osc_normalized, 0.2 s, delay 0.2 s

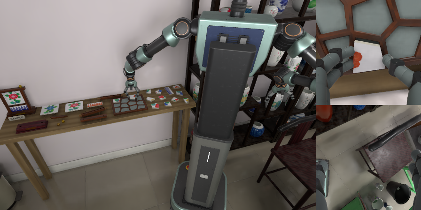R 274 -381 208, 40 -28 -87, 9 -94 34, 126, tips 0 -75 146, 12 74 147, -12 74 147. L 255 645 45, 0 0 -100, -34 94 0, 43, tips 0 30 145, 12 -29 147, -12 -30 147. Base. Camera -965 67 946, 77 23 -60, 28 -96 0

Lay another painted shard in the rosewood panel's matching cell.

[0.000, 0.000, 0.000, 0.000, 0.000, 0.000, -1.00, 0.000, 0.000, 0.000, 0.000, 0.000, 0.000, 0.000, 0.000, 0.000, 0.002, -0.003, -0.004, 0.000, 0.000, 0.000, 0.35, 0.000, 0.057, 0.007, 0.000, -0.046, 0.010, 0.000, -0.044, 0.006, 0.000, 0.000, 0.000]
